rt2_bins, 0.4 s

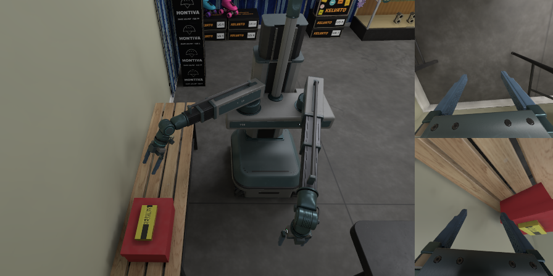R 417 -700 612, 39 -45 -80, 75 66 0, 80. L 774 -45 565, 0 0 -100, 0 100 0, 80. Camera 1148 -346 1624, -68 -4 -74, -3 100 -4

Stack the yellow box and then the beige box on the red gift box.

0 54 123 127 129 130 71 0 128 128 128 128 128 128 0
